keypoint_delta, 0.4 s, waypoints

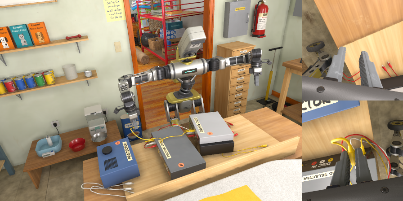R -165 701 1014, 10 99 3, -27 0 96, 11. L 676 624 1302, 8 99 -15, -28 -13 -95, 24. Base. Camera 897, -5 47 88, 99 10 0

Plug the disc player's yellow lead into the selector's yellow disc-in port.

R553524420497500509503500489 L500500500500500500500500500 B500500500
